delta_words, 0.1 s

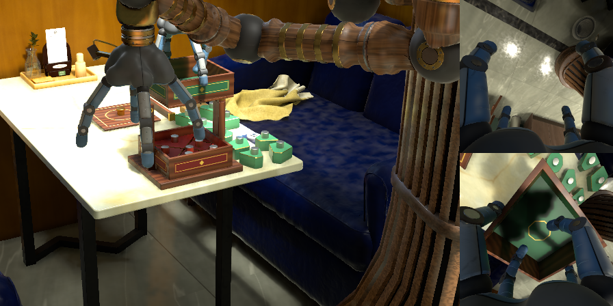R -118 610 2006, -1 100 1, 51 1 -86, 194, tips 0 -94 179, 42 0 179, 0 120 174, -42 0 179. L -157 537 1338, 0 100 0, -20 0 98, 195, tips 0 110 179, 110 0 179, 0 -110 179, -110 0 179. Base. Camera 895, 1 39 92, 100 -2 0

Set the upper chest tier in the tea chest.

R left 1 down 16 tipnear 1 close 15t500518502i500500500m500475509r500500500 L right 0 B500500500
